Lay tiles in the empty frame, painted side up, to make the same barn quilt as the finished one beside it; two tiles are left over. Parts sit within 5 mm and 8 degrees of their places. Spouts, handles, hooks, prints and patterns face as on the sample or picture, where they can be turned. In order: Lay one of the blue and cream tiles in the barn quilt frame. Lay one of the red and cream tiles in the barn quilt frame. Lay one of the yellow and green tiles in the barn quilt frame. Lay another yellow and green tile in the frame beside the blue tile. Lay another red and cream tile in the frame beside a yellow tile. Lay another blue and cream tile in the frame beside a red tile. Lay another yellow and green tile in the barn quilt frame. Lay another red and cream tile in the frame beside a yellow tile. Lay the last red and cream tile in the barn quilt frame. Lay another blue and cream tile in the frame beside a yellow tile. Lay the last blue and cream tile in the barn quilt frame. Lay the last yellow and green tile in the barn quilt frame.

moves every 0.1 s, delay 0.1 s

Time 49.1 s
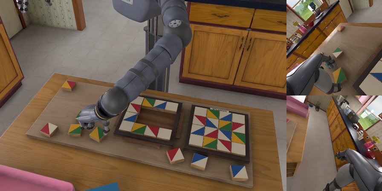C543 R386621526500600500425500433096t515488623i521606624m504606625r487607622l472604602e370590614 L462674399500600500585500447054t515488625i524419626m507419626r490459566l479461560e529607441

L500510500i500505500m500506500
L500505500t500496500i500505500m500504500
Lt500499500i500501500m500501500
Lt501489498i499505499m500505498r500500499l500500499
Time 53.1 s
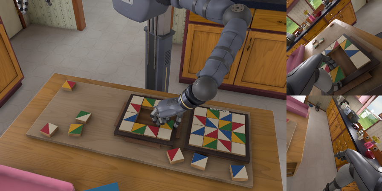C543 R386621526500600500425500433096t515488623i521606624m504606625r487607622l472604602e370590614 L523675407500600500596500473048t515486624i524422626m507422626r490457556l478458551e582603462

L500499500r500502507l500501504
L500494500r500500504
L500487499500499500500r500500504l501502504
L501484494500494500500
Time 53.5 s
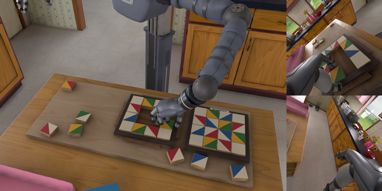C543 R386621526500600500425500433096t515488623i521606624m504606625r487607622l472604602e370590614 L523674407500600500596500473054t514488624i524419626m507419626r490459562l478459555e582603462

L502484487500488500500r500500502l501501503
L504489475500485500500r500500502
L506495464500485500500r500501501l500500502
L507501457500485500500r500501501l500500501
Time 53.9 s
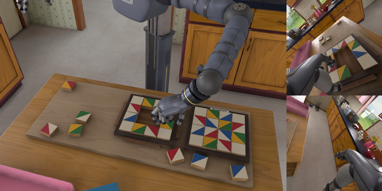C543 R386621526500600500425500433096t515488623i521606624m504606625r487607622l472604602e370590614 L524668401500600500599500488055t514488624i524419626m507419626r490459565l479461559e582603462

L507504455500485500500
L506507462499484500500
L505510471499485499500
L505509480499487499500
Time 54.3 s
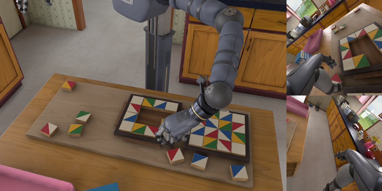C543 R386621526500600500425500433096t515488623i521606624m504606625r487607622l472604602e370590614 L526669382500600500599500512055t514488624i524419626m507419626r490460566l479461560e573604455

L503507488499490500500
L501504494
L500502498500499500500
hold
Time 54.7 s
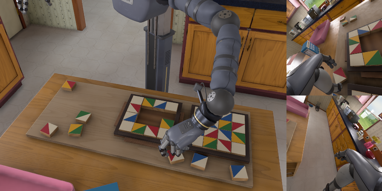C543 R386621526500600500425500433096t515488623i521606624m504606625r487607622l472604602e370590614 L528672376500600500597500526055t514488624i524419626m507419626r490460566l479461560e570605453

hold
L500506501
L500513501t501496500i500504500m499505500
L499514500t501495500i500505500m499506500
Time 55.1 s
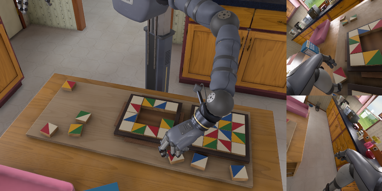C543 R386621526500600500425500433096t515488623i521606624m504606625r487607622l472604602e370590614 L528674376500600500597500526055t514488624i524419626m507419626r490460566l479461560e569605453

L500510500t500495500i500505500m500506499
L500505500t500496500i500505500m500504500
Lt500496500m500503500
Lm500502499
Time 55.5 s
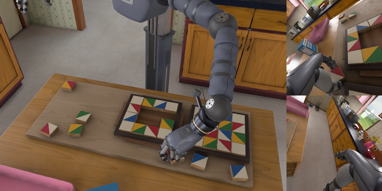C543 R386621526500600500425500433096t515488623i521606624m504606625r487607622l472604602e370590614 L528678376500600500597500526044t515483624i524425626m506425625r490460566l479461560e568606452

Lt501484497i499507498m500507497r500500498l500499498
L500499500t502475494i498512497m500512496r500500497l501500497
L500494500t502478495i499510498m500510497r500500497l501499497
L500488501t501480496m499511498r500500497l501499497
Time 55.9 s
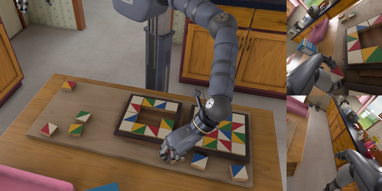C543 R386621526500600500425500433096t515488623i521606624m504606625r487607622l472604602e370590614 L528678376500600500597500526040t515481624i524426625m507426625r490460564l479461557e568606452

L500482504500503500500t501482496m499510498r500500497
L499478508500506500500t501484497i499509499m499509498r500500497l500500498
L499480519500509500500t501485497i499508499m500508498r500500497l500500498
L498483531500512500500t501487498i499507499m500507498l500500498
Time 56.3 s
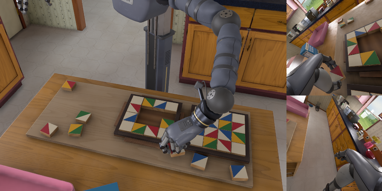C543 R386621526500600500425500433096t515488623i521606624m504606625r487607622l472604602e370590614 L527670379500600500598500520040t515481624i524426625m506427625r490460560l479460554e571604454

L498490543500514500500t500488498i499506499m500506498r500499497l500499498
L497496552500514500500t500489498l500499498
L496500555501513500500t500490499i500505499m500505499
L496502553501513500500r499499499l500499499
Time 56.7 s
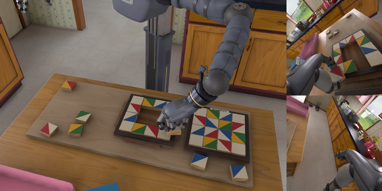C543 R386621526500600500425500433096t515488623i521606624m504606625r487607622l472604602e370590614 L526666399500600499600500499041t515482624i524426625m506427625r491459557l479459552e583602463

L497506544501513500500e517500518
L498509534501513501500r499498499e510502511
L498510522501511501500e504501503
L499508513501508500500e500500499
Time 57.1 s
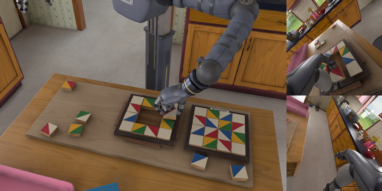C543 R386621526500600500425500433096t515488623i521606624m504606625r487607622l472604602e371590614 L525669416500600499598500480041t515482625i524427625m506427625r490458556l478458551e591602471

L499504506t501491499e499500498
Li499504500e500500499
L500500500500501500500m500504499
Lt500490498
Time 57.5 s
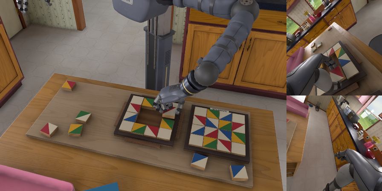C543 R386621526500600500425500433096t515488623i521606624m504606625r487607622l472604602e370590614 L525671419500600500597500475041t515483625i524426626m506427625r490457556l478458551e591602471

hold
Lt500492499i500504499
L500501500500501500500r500500501l500501501
L499503500
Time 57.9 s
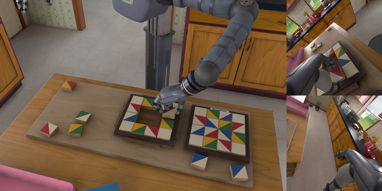C543 R386621526500600500425500433096t515488623i521606624m504606625r487607622l472604602e370590614 L525671419500600500597500474041t515482624i524426626m507426625r490457556l478458551e591602471

L499505500500501500500t501489498i499504499m500505499
L500506500i499505499r500500499l501500500
L500506500t501488498
L500506500t501491499i500504499l500500499
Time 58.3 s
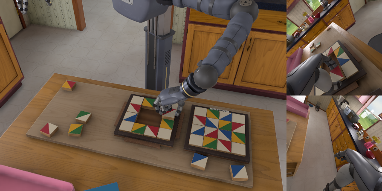C543 R386621526500600500425500433096t515488623i521606624m504606625r487607622l472604602e370590614 L525673418500600500596500473041t515482624i524426625m507426625r490457556l478459552e590602470

L501505500t500497500i500501500m500502500r500500501l499500500
L502503500t500501500i500499500m500499500r500500501
Lt500502500i500498500m500498500l500500501
Lt500503500i500497500m500497500
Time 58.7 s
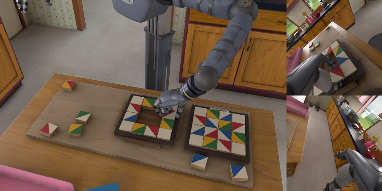C543 R386621526500600500425500433096t515488623i521606624m504606625r487607622l472604602e370590614 L525675418500600500596500473044t515483624i524425625m507425626r490458557l477459551e590602470

Lt500504500i500496500m500496500
Li500495500m500494500r500502503l501502502
Lr500502504l501501503
L500499500r500503504l501502503
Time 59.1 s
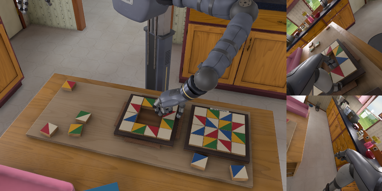C543 R386621526500600500425500433096t515488623i521606624m504606625r487607622l472604602e370590614 L525675418500600500596500473053t515487624i524420625m507419626r490459559l478460553e590602470

L500493500r500500505l501501505
L499487500500499500500r500500504
L493484499500494500500m500501500r500499503l500499503
L486484499500488500500r500500502l500500501
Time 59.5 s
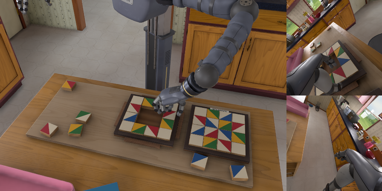C543 R386621526500600500425500433096t515488623i521606624m504606625r487607622l472604602e370590614 L525671418500600500597500475054t515488624i524419625m507418626r490460565l479461558e590602470

L475489497500484500500
L465496495500484500500l501500501
L456499493500484500500
L451500493500484500500
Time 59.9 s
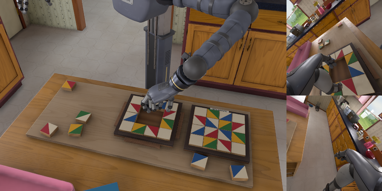C543 R386621526500600500425500433096t515488623i521606624m504606625r487607622l472604602e370590614 L513667417500600500600500497054t515488624i524419625m507419626r490460566l479461560e589601469

L449500493500485500500
L449499493500484501500
L449500494500484501500
L449500493500484500500
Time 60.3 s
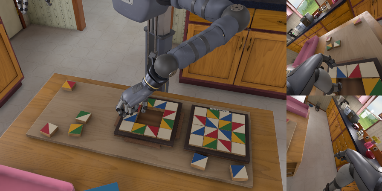C543 R386621526500600500425500433096t515488623i521606624m504606625r487607622l472604602e370590614 L490667414500600501598500521054t515488624i524419625m507419626r490460566l479461560e580603460

L449500493500484500500e467502476
L449499492499484500500
L450499492499484500500
L450500494500484500500
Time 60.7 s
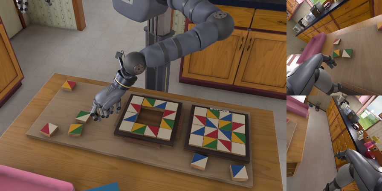C543 R386621526500600500425500433096t515488623i521606624m504606625r487607622l472604602e370589614 L467667410500600500590500544054t515488624i524419625m507419626r490460566l479461560e564604450

L450500493500484501500
L450500493500484500500e450501486
L450500493500483500500e447499489
L450500493499483500500
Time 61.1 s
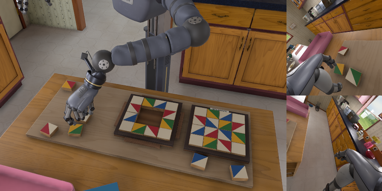C543 R386621526500600500425500433096t515488623i521606624m504606625r487607622l472604602e370589614 L445667407500600501577499564054t515488624i524419625m507419626r490460566l479461560e544605443

L452502493499484500500
L457504494500484500500
L465507495500484500500
L474509496499485500500
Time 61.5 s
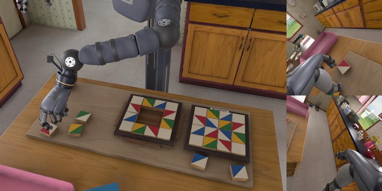C543 R386621526500600500425500433096t515488623i521606624m504606625r487607622l472604602e370590614 L424669405500600501559499581054t515488624i524419625m507419626r490460566l479461560e520607441

L483509498499487500500
L490507499499491501500
L496504499500495501500
hold
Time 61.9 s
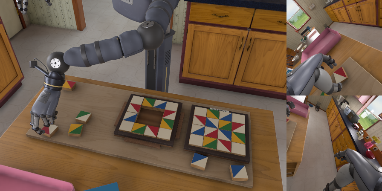C543 R386621526500600500425500433096t515488623i521606624m504606625r487607622l472604602e370590614 L417672404499600500544500590054t515488624i524419625m507419626r490460566l479461560e507609444

L500500500
hold
L500501500
L501507500499500499500
L501513500t500496500i500504500m500505500
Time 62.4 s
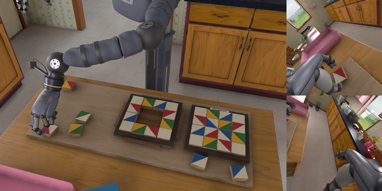C543 R386621526500600500425500433096t515488623i521606624m504606625r487607622l472604602e370590614 L417673404499600500543500590054t515488624i524419625m507419626r490460566l479461560e506610444

L500514500t500495500i500505500m500506500
L500511500t500495500i500505500m500506500
Lt500496500i500505500m500504500
Lt500496500
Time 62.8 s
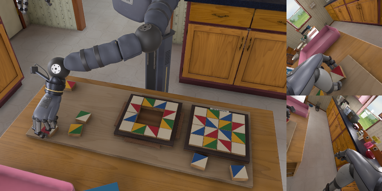C543 R386621526500600500425500433096t515488623i521606624m504606625r487607622l472604602e370590614 L417678403500600500543500590045t515484624i524424625m507425626r490460566l479461560e505612444

Lt501490498i499505499m499506498r500500499l500500499
Lt502478495i499509498m499511496r500500497l500500497
Lt502476494i499511498m499512496
L500494500t501479496i499509498m500510497r500500497l501500497e499494499
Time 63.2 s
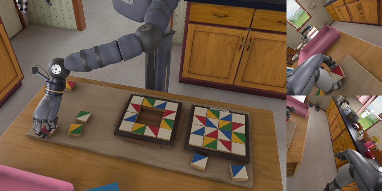C543 R386621526500600500425500433096t515488623i521606624m504606625r487607622l472604602e370590614 L417678404500600499543500590040t515481624i524426625m506426625r490460565l479461559e505612444

L500488500t501480496i499510498m500511497r500500497e501492499
L502481500500496500500t501482497i499509499m500510498r500500497l501499498e502490499
L505479501500491500500t500484497i499508499m500509498r500500497l500500498e502489499
L512480501500486500500t500486498i500507499m500508498r500500497l500500498
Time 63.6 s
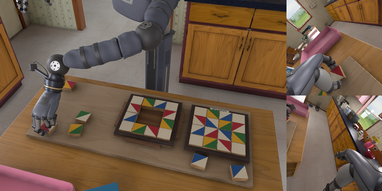C543 R386621526500600500426500433096t515488623i521606624m504606625r487607622l472604602e370589614 L418673404500600499541500591040t515481624i524426625m506427625r490460561l479461555e506609444

L520484502501483500500t500488498i500506499m500507498l500500498
L528490503501481500500t500490498i500505499m500506498r500499498l500499498
L533496504500481500500i499504499r500499498
L537500504500481499500t500491499m500505499l500499499
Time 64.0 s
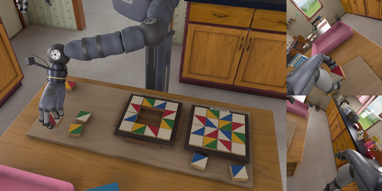C543 R386621526500600500425500433096t515488623i521606624m504606625r487607622l472604602e370589614 L426666404500600500518500598041t515482624i524427625m507427625r490460558l479460553e510606443

L539501504500481499500t501489499r500499499l500499499e522497497
L539500504500481500500t501487498i500505499m499507498e521495497
L539500504501481500500t501486498r499499499l500499499
L539500504501482499500t501487498r499499499
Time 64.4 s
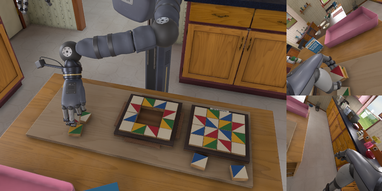C543 R386621526500600500425500433096t515488623i521606624m504606625r487607622l472604602e371590614 L443667406500600499488501599041t515482624i524426625m507427626r490459557l478459551e520605441

L540500505501482499500t501488498r500498499
L540500505500481499500
L539500504500481500500
L539500504501481500500
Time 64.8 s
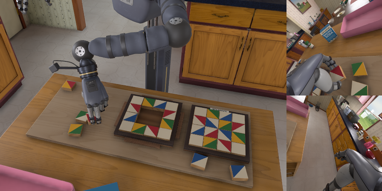C543 R386621526500600500425500433096t515488623i521606624m504606625r487607622l472604602e371590614 L460666408500600500461500592041t515482624i524427625m506427625r490457556l478458551e530605441

L539500504501481499500
L539500504500481499500e521497503
L539501505500481500500
L539501505500482500500
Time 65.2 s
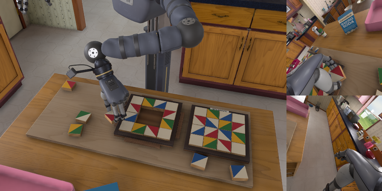C543 R386621526500600500425500433096t515488623i521606624m504606625r487607622l472604602e371590614 L478666409500600500436500576041t515482624i524427625m506427625r490457556l478458551e540605442

L539500504501482500500
L537500503501481500500
L533501504500481499500
L527505503500481499500
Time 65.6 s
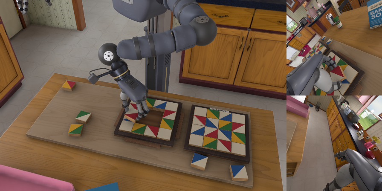C543 R386621526500600500426500433096t515488623i521606624m504606625r487607622l472604602e370589614 L495667411499600500416499555041t515482624i524427625m506427625r490457556l478458551e550605444

L520509502500482500500
L514509502500485500500
L508507501501489500500
L504504500501494500500
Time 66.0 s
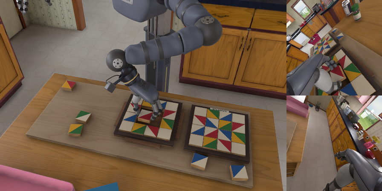C543 R386621526500600500425500433096t515488623i521606624m504606625r487607622l472604602e370589614 L504670412500600500405500531041t515482624i524427625m506427625r490457556l478458551e554607446

hold
hold
hold
L499503500499501500500t500488498m500506499
L499508500
